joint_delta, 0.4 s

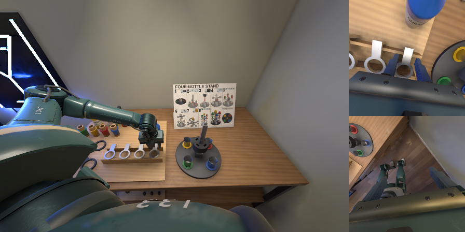R joints -6 126 38 117 -45 96 -136, 310 -278 459, 0 0 -100, 0 -100 0, 110. L joints 78 71 -109 121 -121 66 -89, 372 319 73, 16 8 -98, 53 -85 2, 42. Torso joints 437. Base. Head 30 40. Camera 104 42 595, 66 38 -64, 50 -87 0

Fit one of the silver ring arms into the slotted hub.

L486490496486485488508474 B500500500 E500500
